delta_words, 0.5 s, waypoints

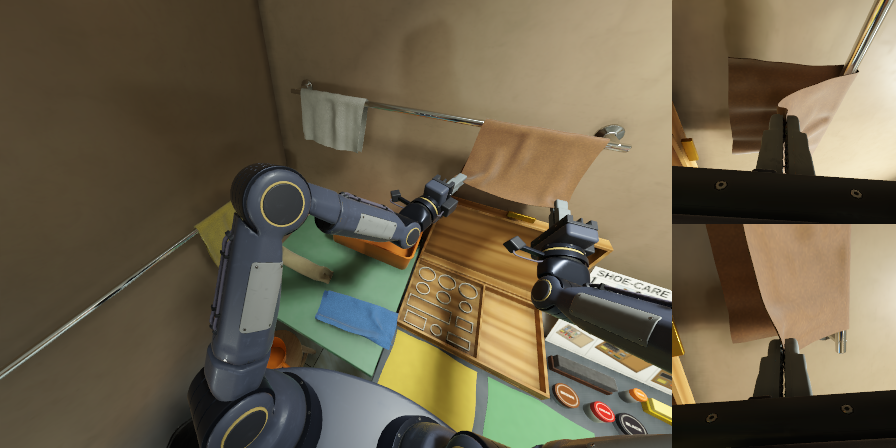R 499 330 381, 43 -21 88, -8 -98 -19, 2. L 318 329 486, 77 -20 60, -16 -98 -12, 2. Base. Head 15 45. Camera 736, 0 71 71, 100 0 0

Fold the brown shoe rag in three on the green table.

R left 5 up 8 near 10 tipnear 3 tipleft 2 open 1 L left 6 up 7 near 9 tipnear 2 tipleft 3 open 2 B500500500 E501500
